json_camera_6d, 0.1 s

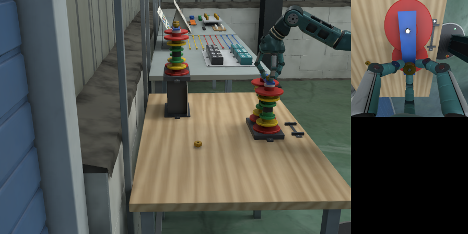R 367 -159 1598, 0 94 34, 85 18 -49, 29, tips 0 -21 151, 20 12 152, -20 12 152. Base. Camera 650, -1 -94 -35
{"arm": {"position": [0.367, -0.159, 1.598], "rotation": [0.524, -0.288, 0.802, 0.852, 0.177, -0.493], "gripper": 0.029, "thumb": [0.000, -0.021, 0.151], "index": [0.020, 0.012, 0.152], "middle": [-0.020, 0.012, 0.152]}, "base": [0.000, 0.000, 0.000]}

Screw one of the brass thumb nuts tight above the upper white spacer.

{"arm": {"position": [0.368, -0.159, 1.598], "rotation": [0.800, -0.200, 0.566, 0.600, 0.264, -0.755], "gripper": 0.010, "thumb": [0.000, -0.016, 0.149], "index": [0.012, 0.007, 0.148], "middle": [-0.010, 0.006, 0.148]}, "base": [0.000, 0.000, 0.000]}
